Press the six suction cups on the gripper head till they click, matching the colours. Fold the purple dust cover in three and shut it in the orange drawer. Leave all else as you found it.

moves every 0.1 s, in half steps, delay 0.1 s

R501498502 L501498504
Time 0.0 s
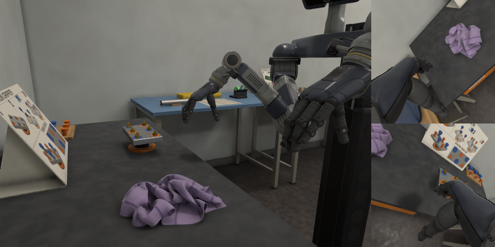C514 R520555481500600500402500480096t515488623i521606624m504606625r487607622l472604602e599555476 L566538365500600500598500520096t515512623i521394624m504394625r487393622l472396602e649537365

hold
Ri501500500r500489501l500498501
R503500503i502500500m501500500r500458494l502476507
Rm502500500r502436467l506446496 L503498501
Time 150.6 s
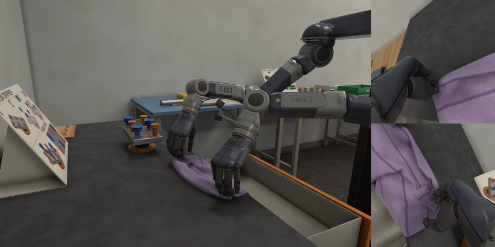C514 R505580463499599512451510413044t515517624i521576626m504576625r487577621l473579609e580542521 L529581401499600498570502571000t512463625i518449626m503448625r487453622l473452609e624529393

R501478497494530500500 L507482491502510499500
R501486497494534500500 L507490491502510499500
R501486497494534502500 L505492492500512500500
R501488497492532503500 L507490489500512500500
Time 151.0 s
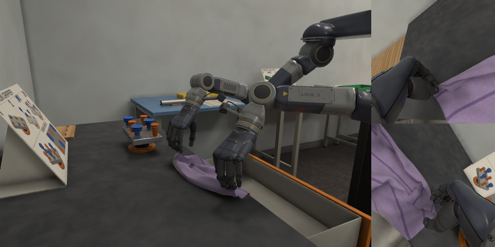C514 R505574462501600508434506425044t515517624i521576626m504576625r487577621l473579609e581544521 L530576399499600499575501566000t512463625i518449626m503448625r487453622l473452609e626529389

R501488497492532501500 L507490491502512499500
R501488497494528500500 L505492492502510499500
R501490497496522501500 L506494494502508499500
R500492500498518501500 L504494494500506500500
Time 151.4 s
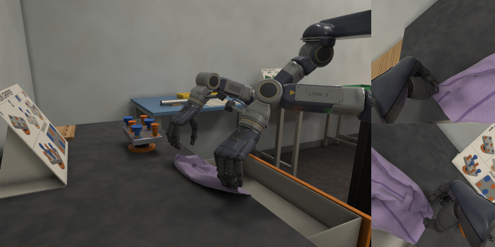C514 R504572461501600502418502443044t515517624i521576626m504576625r487577621l473579609e583546520 L531575397499600500581501559000t512463625i518449626m503448625r487453622l473452609e628529387

R502494499498512501500 L503494497500504500500
R502496499498506501500
hold
hold
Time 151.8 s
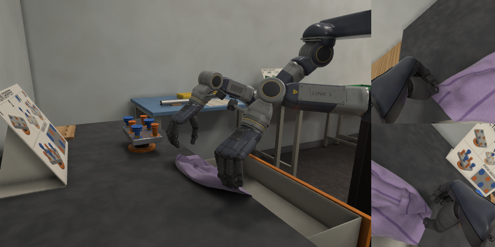C514 R504571461501600500413501451044t515517624i521576626m504576625r487577621l473579609e584547520 L532574396500600500582500557000t512463625i518448626m503448625r487453622l473452609e629529385

R488512502t500503500i500497500m500497500r500497500l500497500
R476526504500504500500t500506500m500499500
R478526504501518502500t500503500m500498500 L502500499
R484520502499530503500t500507499i500496499m500499500
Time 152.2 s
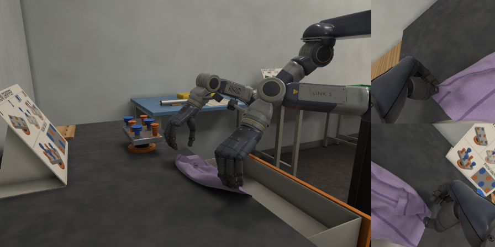C514 R501574462501600500412501452040t515519624i521574626m504574625r487575621l473577609e583546519 L532574396500600500582500557000t512463625i518448626m503448625r487453622l473452609e629529385

R487518500499534503500t500499500i500499500r500499500
R492520501499532504500 L504498501
R494526500501522504500i500502500
R496532501500510500500
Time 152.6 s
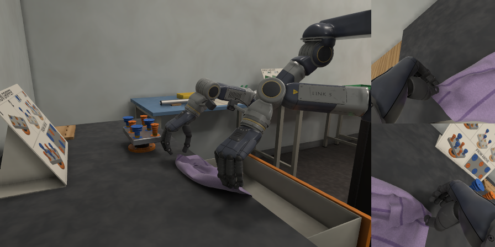C514 R498578462499600500403499474036t515522624i521572625m504573625r487574621l473576609e584546516 L532574396500600500582500557000t512463625i518448626m503448625r487453622l473452609e629529385

R498528501
R503522501
R503510501
R503502501
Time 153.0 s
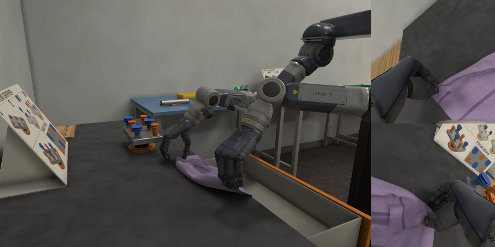C514 R497585462499600500402499479038t515520624i521573625m504573625r487574621l473576609e585547515 L532574396500600500582500557000t512463625i518448626m503448625r487453622l473452609e629529385

hold
hold
R503500501
R503504501
R503508501
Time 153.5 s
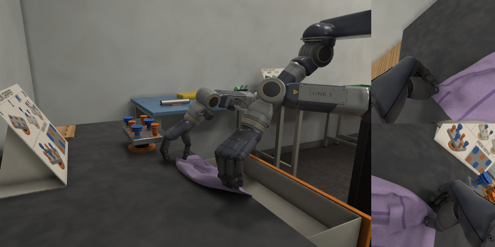C514 R497585462499600500402499478038t515520624i521573625m504573625r487574621l473576609e585548515 L532574396500600500582500557000t512463625i518448626m503448625r487453622l473452609e629529385

R503510501
R503512501t500504500i500496500m500496500r500495500l500495500
hold
Ri500496500m500496500l500495500
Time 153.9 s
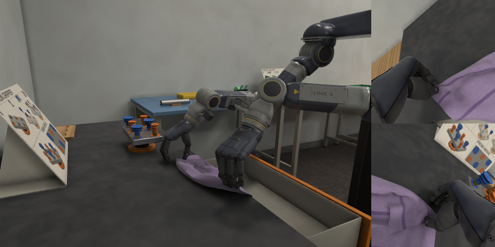C514 R497586462499600500402499478036t515520624i521572625m504571625r487571621l473574609e585547515 L532574396500600500582500557000t512463625i518448626m503448625r487453622l473452609e629529385

Rt500504500i500496500m500496500r500495500l500495500
Rt500504500i500496500m500496500l500495500
Rt501500500i500496500m500496500r500496500l500495500
Ri500496500m500496500r500495500l500495500
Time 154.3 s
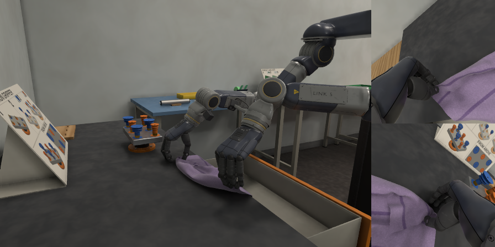C514 R497586462499600500402499478030t514522624i521567625m504566625r487566621l473568609e585547515 L532574396500600500582500557000t512463625i518448626m503448625r487453622l473452609e629529385

Rt501499500i500496500m500496500l500495500
Ri500496500m499496500r500495500l500495500
Ri500496500m499496500r500495500l500495500
Ri500496500m500496500r500495500l500495500
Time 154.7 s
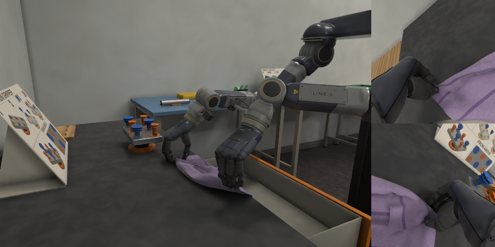C514 R497586462499600500402499478026t515521624i521562625m504562625r487560621l473562609e585547515 L532574396500600500582500557000t512463625i518448626m503448625r487453622l473452609e629529385

Ri500496500m500495500r500495500l500495500
Ri500495500m500495500r500495500l500495500
Ri500495500m500495500r500495500l500495500
Ri500495500m500495500r500495500l500495500
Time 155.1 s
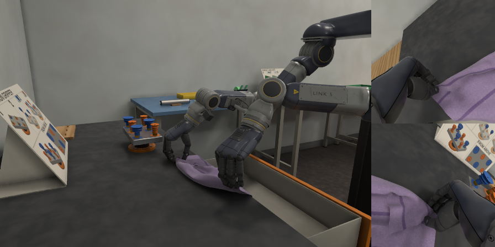C514 R497586462499600500402499478020t515521624i521557625m504556625r487554622l473556609e585547515 L532574396500600500582500557000t512463625i518448626m503448625r487453622l473452609e629529385

Ri500495500m500495500r500495500l500495500
Ri500495500m500495500r500495500l500496500
Ri500494499m500495500
R504512501t500504500i500496499m500499500
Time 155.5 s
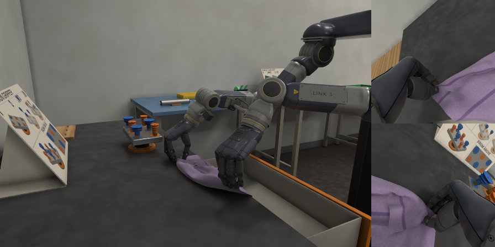C514 R497586462499600499402499478015t515521624i521552626m504550625r487548622l473550609e585547515 L532574396500600500582500557000t512463625i518448626m503448625r487453622l473452609e629529385

Rt501513499i500495498m500498499
Rt502522496i499492497m501497498
R503514503t503526493i499489495m501494497
Rt502521494i499490496m501494498
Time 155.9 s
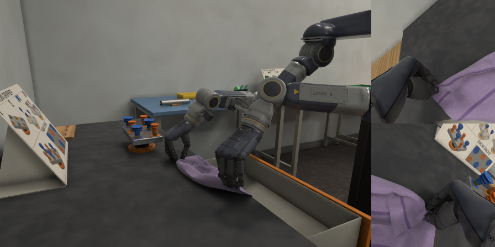C514 R497586461499600500402499478000t515531623i521546624m504547624r487547622l473549609e585547515 L532574396500600500582500557000t512463625i518448626m503448625r487453622l473452609e629529385

Rm500494498
Rt501519494i497490495
Rt501520494
hold
hold
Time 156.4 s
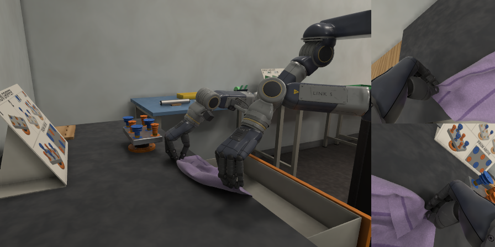C514 R497586461499600499402498478000t516532623i523546624m504546625r487547622l473549609e585547515 L532574396500600500582500557000t512463625i518448626m503448625r487453622l473452609e629529385

Rt501520493
Ri496489495
R503508501 L500498500
R503494503 L502494499
R503474503 L504488501
R504446501m501494497 L506478500
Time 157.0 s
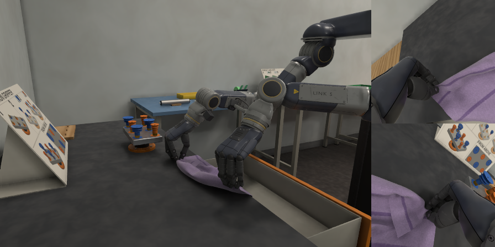C514 R497586462499600500402499478000t516533623i522547625m504546625r487547622l473549609e585547515 L532574396500600500582500557000t512463625i518448626m503448625r487453622l473452609e629529385

R511428500501498502500 L515468499498504501500e503486486
R523420500499490504500 L525458497497510503500e516488475
R536418500498482507500 L531450497496516506500e529496468
R549420499499476509500 L538440495495522508500e537498461
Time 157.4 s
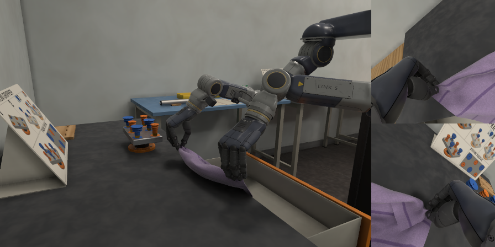C514 R499572462497600499403497475000t516534623i523547625m504546625r487547622l473549609e584546516 L534567396499600499584502554000t512463625i518448626m503448625r487453622l473452609e631527382

R556424501497474510500 L545432494495522510500e541496460
R558428500496478508500 L547424496497518510500e539490462
R558432500496484508500 L549420495496516508500e534484466
R560436502496488508500 L550420497496512508500e531484469
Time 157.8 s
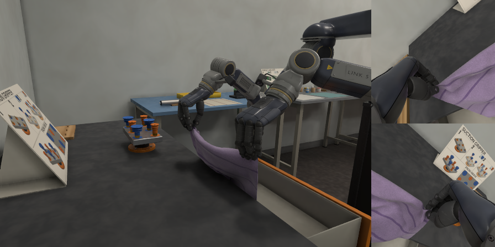C514 R510555461490599496409490459000t516534623i523547625m504546625r487547622l473549609e586549520 L543553395491599496591510540000t513462625i518448626m503448625r487453622l473452609e640526373

R566442506498488505500 L556426501498510507500e528482473
R575454513498490501500 L565438510499510503500
R582466519501494497500 L575452518501506497500
R584480527505496492500 L580470526503502490500
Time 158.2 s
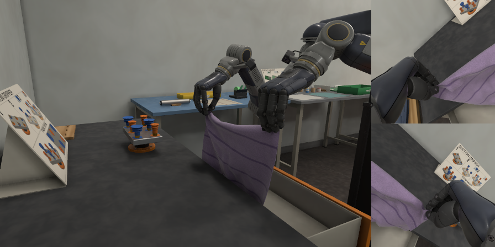C514 R524543463486599493414485452000t516534623i523547625m504546625r487547622l473549609e588551522 L555537395486599495594515532000t513462625i518448626m503448625r487453622l473452609e648523367

R584492533508498486500 L583488534505502485500
R584500538507500485500 L584498538505500483500e514496491
R584504538507500485500 L582504538505500483500e512498493
R581504534508500486500e510508511 L579504535505500485500e509500497
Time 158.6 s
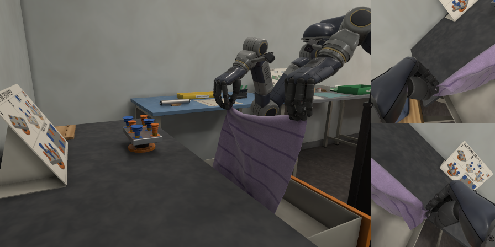C514 R542540470493600497414493450000t516534623i523547625m504546625r487547622l473549609e591554523 L573533401493600498595507531000t513462625i518448626m503448625r487453622l473452609e652522364

R575504530507500489500e492494537 L574504535504500488500e513486489
R563504528507500489500e472470576 L564504530504500488500e516464479
R555504527507500489500e467454591 L555504527504500488500e517452477
R547504523505500490500e474456575 L547504523503498490500e515454482
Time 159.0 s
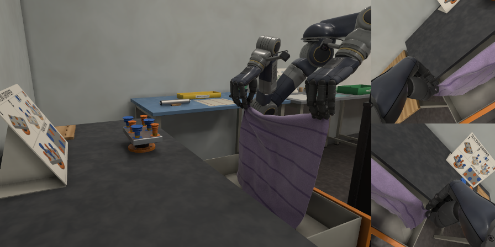C514 R559541476501600502413502450000t516534623i523547625m504546625r487547622l473549609e590552532 L589534408502600500595498530000t513462625i518448626m503448625r487453622l473452609e656519361

R538504518504500492500e483466553 L538502518502500493500e512462485
R530502512502500493500e488474536 L528500513502500495500e509472490
R521500510e493482522 L520500508502500495500e506480494
R510500505501500497500e497492510 L510500505
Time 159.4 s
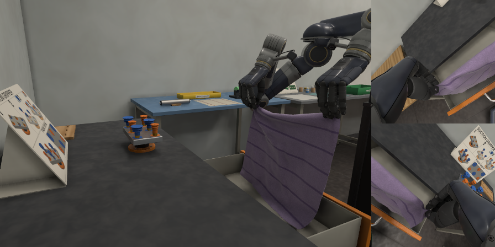C514 R567542481506600504414508450000t516534623i523547625m504546625r487547622l473549609e586545545 L598535413507600502595492531000t513462625i518448626m503448625r487453622l473452609e659511358

hold
hold
hold
hold
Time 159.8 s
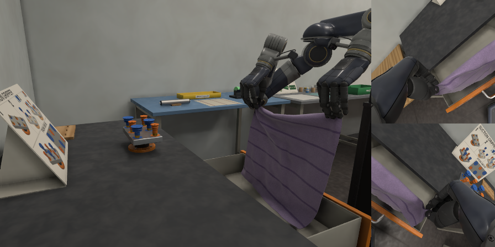C514 R568542481507600505414509450000t516534623i523547625m504546625r487547622l473549609e586544546 L599535413509600502595491531000t513462625i518448626m503448625r487453622l473452609e659509358

hold
hold
hold
hold
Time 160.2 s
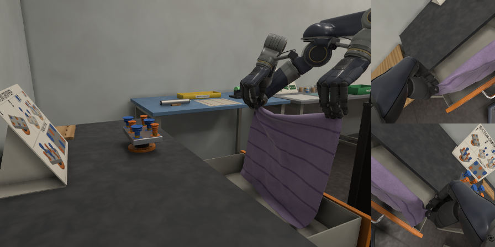C514 R568542481507600505414509450000t516534623i523547625m504546625r487547622l473549609e586544546 L599535413509600503595491531000t513462625i518448626m503448625r487453622l473452609e659509358

hold
hold
hold
hold
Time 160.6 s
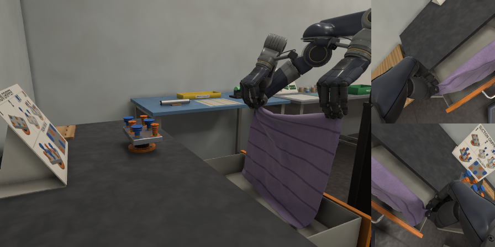C514 R568542481507600505414509450000t516534623i523547625m504546625r487547622l473549609e586544546 L599535413509600503595491531000t513462625i518448626m503448625r487453622l473452609e659509358

hold
hold
R488506496499500503500e498492511 L489506493499500503500
R472514487e496484525 L472514487499500504500
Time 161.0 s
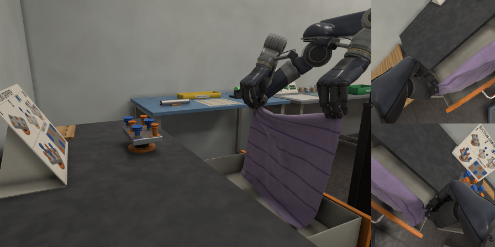C514 R568542481507600505414508450000t516534623i523547625m504546625r487547622l473549609e586544546 L598535413509600502595491531000t513462625i518448626m503448625r487453622l473452609e659509358

R455522480497500503500e496476529 L455522480498500507500
R442528474496500506500e499486522 L442528474496500508500
R435530475495502508500e503500508 L439530473498500507500
R437532472495500508500e506510498 L439532473499500509500
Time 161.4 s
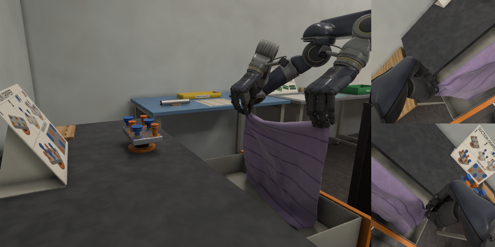C514 R557548476504600503414505450000t516534623i523547625m504546625r487547622l473549609e585540551 L587540408504600501595496531000t513462625i518448626m503448625r487453622l473452609e659512358

R442540474495500508500e513522489 L442538474498500511500
R446546475495500508500e519532487 L446546475496500512500
R451552477495500508500 L451552477497498510500
R454556478495500510500 L452556479497498510500
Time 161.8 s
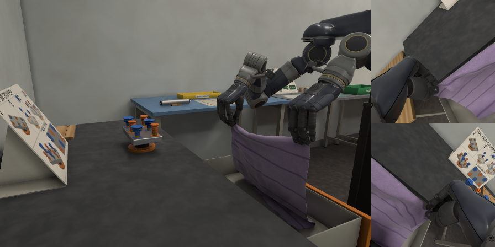C514 R543557470499600499413499450000t516534623i523547625m504546625r487547622l473549609e587544549 L574550402498600499595503531000t513462625i518448626m503448625r487453622l473452609e659517360

R454558478493500511500 L453556481497500510500
R452556479495500508500 L453556481497500510500e496526512
R449552478496500506500 L449552478498500507500e488518513
R446546475 L444548476e478514515
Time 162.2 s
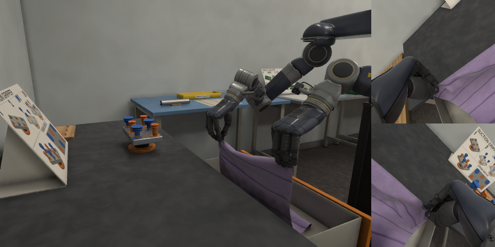C514 R532569465493600496414492450000t516534623i523547625m504546625r487547622l473549609e590548547 L563562397492600497595508531000t513462625i518448626m503448625r487453622l473452609e658524362

R441542473 L442544474e468512518
R439536473500500500500 L439538473500500500500e462504518
R442532474 L442534474e460498519
R446530475502500499500 L447530477500500500500
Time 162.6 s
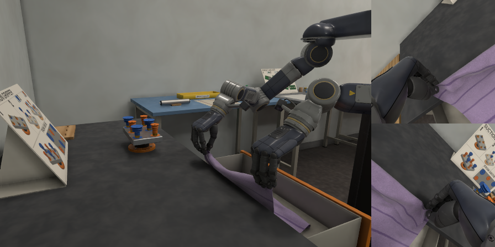C514 R519579459493600496414492450000t516534623i523547625m504546625r487547622l473549609e586547542 L550572391492600497595508531000t513462625i518448626m503448625r487453622l473452609e652526366

R459524481 L458524483
R471514485 L470516488500500500500
R485506493498500501500 L485506495
R497500499 L497500499
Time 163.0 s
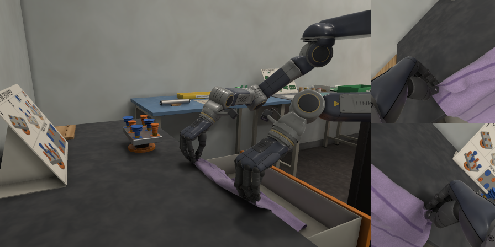C514 R510584455494600497414493450000t516534623i523547625m504546625r487547622l473549609e582543535 L541578387494600498595507531000t513462625i518448626m503448625r487453622l473452609e645526369

hold
hold
hold
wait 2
R502500499
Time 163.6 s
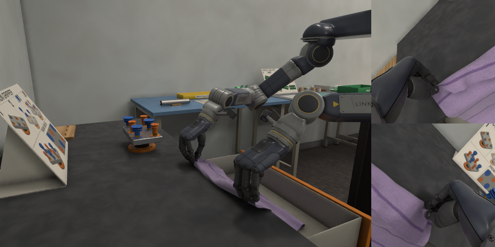C514 R510584455494600496414493450000t516534623i523547625m504546625r487547622l473549609e581543534 L541578387493600498595507531000t513462625i518448626m503448625r487453622l473452609e645526370

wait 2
R503498501
hold
R495498498 L497498499
R483498494499500503500 L492500495
R467496486496500508500 L484504491
